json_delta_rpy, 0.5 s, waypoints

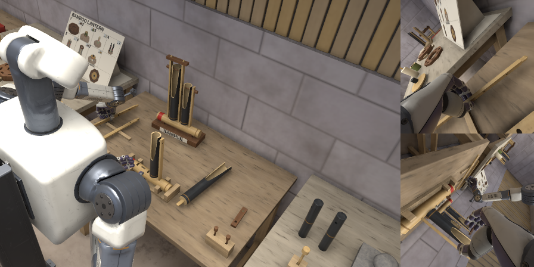R 369 49 174, 97 -23 1, 23 97 -11, 47, tips 15 16 124, 21 77 126, 4 78 125, -12 78 122, -27 80 109. L 627 491 28, 0 0 -100, -19 -98 0, 4, tips 16 -36 124, 21 -56 124, 5 -55 124, -12 -60 122, -27 -58 109. Base. Camera -249 -607 1133, 64 41 -65, 61 -79 10

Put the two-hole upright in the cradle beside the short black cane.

{"right": {"position": {"x": -0.2, "y": 0.0, "z": 0.1}, "thumb": {"thumb_x": 0.1, "thumb_y": -0.1, "thumb_z": -0.1}, "index": {"index_x": 0.0, "index_y": -0.1, "index_z": 0.0}, "middle": {"middle_x": 0.0, "middle_y": -0.2, "middle_z": 0.0}, "ring": {"ring_x": 0.0, "ring_y": -0.2, "ring_z": 0.0}, "little": {"little_x": -0.1, "little_y": 0.1, "little_z": 0.0}}, "left": {"position": {"x": 0.1, "y": -0.4, "z": 29.8}, "grip": 0.00, "thumb": {"thumb_x": -0.9, "thumb_y": -8.5, "thumb_z": -2.7}, "index": {"index_x": -0.3, "index_y": 4.4, "index_z": -1.7}, "middle": {"middle_x": 0.1, "middle_y": 4.2, "middle_z": -2.1}, "ring": {"ring_x": 0.0, "ring_y": 0.1, "ring_z": 0.0}, "little": {"little_x": 0.1, "little_y": 0.0, "little_z": 0.0}}, "base": {"forward": 0.0, "left": -0.1, "turn_left": 0.0}}
